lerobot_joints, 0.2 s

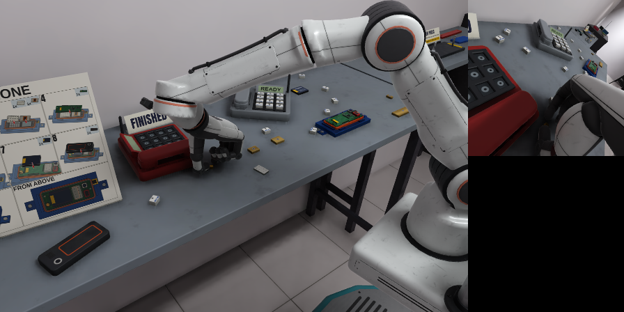R joints -39 33 84 -63 103 99, 571 258 1, 1 0 -100, 11 -99 0, 4, tips 24 48 154, 26 85 157, 9 62 106, -14 57 94, -30 55 85. Torso joints 385. Base. Camera -55 822 616, 57 -59 -56, -71 -71 2
{"j1.pos": -39.3, "j2.pos": 32.7, "j3.pos": 83.9, "j4.pos": -63.2, "j5.pos": 103.4, "j6.pos": 99.3, "grip.pos": 3, "thumb_x.pos": 24.2, "thumb_y.pos": 48.0, "thumb_z.pos": 154.4, "index_x.pos": 25.6, "index_y.pos": 84.9, "index_z.pos": 157.0, "middle_x.pos": 9.0, "middle_y.pos": 61.9, "middle_z.pos": 105.6, "ring_x.pos": -14.1, "ring_y.pos": 57.2, "ring_z.pos": 94.2, "little_x.pos": -30.4, "little_y.pos": 55.5, "little_z.pos": 85.0, "t1.pos": 384.8, "forward.pos": 0.0, "left.pos": 0.0, "turn_left.pos": 0.0}

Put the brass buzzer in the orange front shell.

{"j1.pos": -39.3, "j2.pos": 33.0, "j3.pos": 84.2, "j4.pos": -62.8, "j5.pos": 102.7, "j6.pos": 99.9, "grip.pos": 3, "thumb_x.pos": 24.1, "thumb_y.pos": 47.9, "thumb_z.pos": 154.4, "index_x.pos": 25.5, "index_y.pos": 84.9, "index_z.pos": 157.0, "middle_x.pos": 8.9, "middle_y.pos": 62.0, "middle_z.pos": 105.8, "ring_x.pos": -14.2, "ring_y.pos": 57.3, "ring_z.pos": 94.2, "little_x.pos": -30.8, "little_y.pos": 55.4, "little_z.pos": 84.6, "t1.pos": 384.8, "forward.pos": 0.0, "left.pos": 0.1, "turn_left.pos": 0.0}
